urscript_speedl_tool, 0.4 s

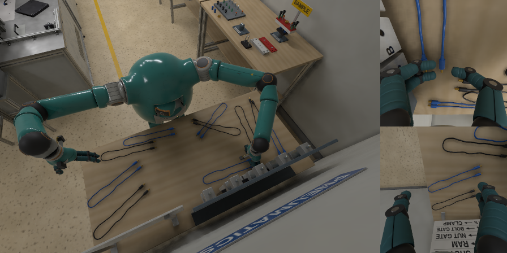R -453 719 194, 0 100 0, 92 0 40, 126, tips 0 -75 146, 12 74 147, -12 74 147. L 358 940 297, 13 99 5, -33 0 94, 26, tips 0 22 129, 12 -21 130, -12 -21 131. Base. Camera 974, 2 88 47, 100 -2 0

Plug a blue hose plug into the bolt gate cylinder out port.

speedl(in_tool([0.000, 0.000, 0.000, 0.00, 0.00, 0.00]), a=5) # right
rq_move(0) # right
set_thumb([0.000, 0.000, 0.000]) # right
set_index([0.000, 0.000, 0.000]) # right
set_middle([0.000, 0.000, 0.000]) # right
speedl(in_tool([0.004, -0.001, 0.024, 0.00, 0.00, -0.01]), a=5) # left
rq_move(203) # left
set_thumb([0.000, 0.000, 0.000]) # left
set_index([0.000, 0.000, 0.000]) # left
set_middle([0.000, 0.000, 0.000]) # left
set_base([0.000, 0.000, 0.000])
